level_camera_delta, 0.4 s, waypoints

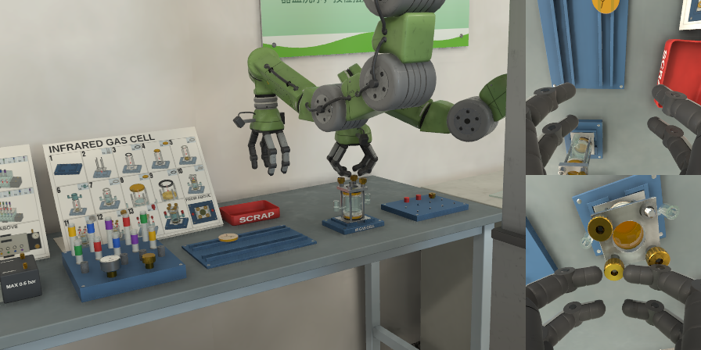R 223 337 1488, -3 99 14, -98 0 -21, 17, tips 18 -17 131, 18 16 131, -18 16 131, -18 -16 130. L 0 288 1420, 0 100 0, -45 0 89, 74, tips 19 45 146, 18 -45 147, -18 -45 146, -18 45 146. Base. Camera 467, -1 21 98, 100 5 0

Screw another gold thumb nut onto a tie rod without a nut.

R488500490500395500499t500500499i500500500m500500500r500500500 L500500500500500500501t500500500i500500500m500500500r500501500 B500500500
